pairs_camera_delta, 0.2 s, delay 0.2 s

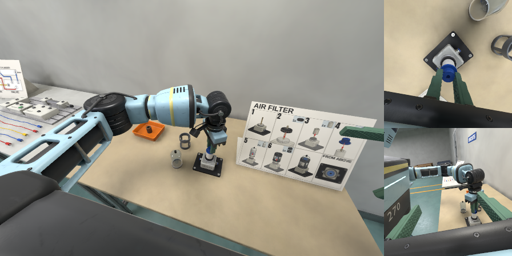R 297 50 216, -94 -17 28, 31 -70 64, 110. L 80 84 538, 0 74 67, -30 -64 71, 21. Base. Head 15 42. Camera 1409, 0 -74 -67

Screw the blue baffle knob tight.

R: position x=+0 y=+0 z=+0 | L: position x=+0 y=+0 z=-1 grip=+15 | base forward=+0 left=+0 turn_left=+0.0 | head pan=-0.1 tilt=+0.0
